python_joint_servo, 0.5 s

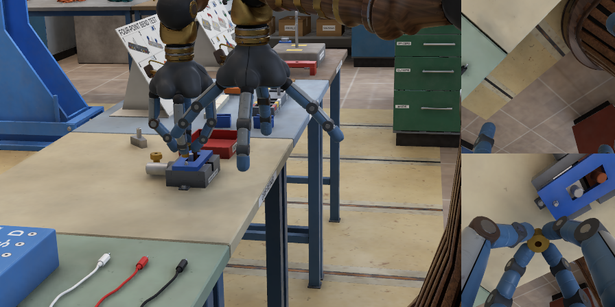R joints 11 55 -103 80 56 -74 -111, 557 108 907, 0 0 -100, -99 -16 0, 21, tips 0 -20 178, 21 0 179, 0 20 179, -20 0 178. L joints -68 -43 47 129 30 -96 123, 365 306 971, 0 0 -100, 0 -100 0, 195, tips 0 110 179, 146 0 157, 0 -110 179, -146 0 157. Torso joints 618. Base. Camera 107 1605 1352, 22 -93 -29, -98 -22 -4
right.servo_j([0.184, 0.953, -1.792, 1.392, 0.974, -1.291, -1.940])
right.gripper.move(0.021)
right.move_thumb(0.000, -0.020, 0.178)
right.move_index(0.021, 0.000, 0.179)
right.move_middle(0.000, 0.020, 0.179)
right.move_ring(-0.020, 0.000, 0.178)
left.servo_j([-1.195, -0.747, 0.827, 2.249, 0.525, -1.673, 2.153])
left.gripper.move(0.195)
left.move_thumb(0.000, 0.110, 0.179)
left.move_index(0.146, 0.000, 0.157)
left.move_middle(0.000, -0.110, 0.179)
left.move_ring(-0.146, 0.000, 0.157)
torso.move(0.618)
base.move(0.000, 0.000, 0.000)

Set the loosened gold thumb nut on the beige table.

right.servo_j([0.017, 0.788, -1.582, 1.175, 0.833, -1.286, -1.130])
right.gripper.move(0.006)
right.move_thumb(0.000, -0.010, 0.173)
right.move_index(0.004, 0.001, 0.170)
right.move_middle(-0.001, 0.004, 0.171)
right.move_ring(-0.006, -0.001, 0.170)
left.servo_j([-1.197, -0.745, 0.827, 2.250, 0.524, -1.675, 2.154])
left.move_index(0.145, 0.000, 0.158)
left.move_ring(-0.145, 0.000, 0.158)
